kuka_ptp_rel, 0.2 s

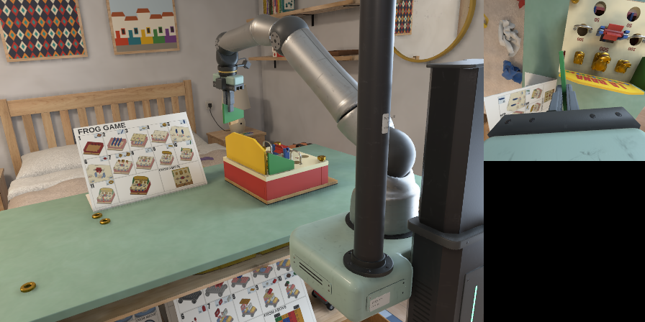R joints -14 42 -15 56 9 76 73, 706 67 291, 13 -2 -99, -94 -32 -12, 7. Torso joints 507. Base. Camera -521 612 502, 86 -41 -29, -45 -89 -7

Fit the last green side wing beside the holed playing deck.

PTP_REL {A1 3.61, A2 7.90, A3 -0.24, A4 -14.37, A5 2.25, A6 9.31, A7 4.54}
GRIP(0.0)
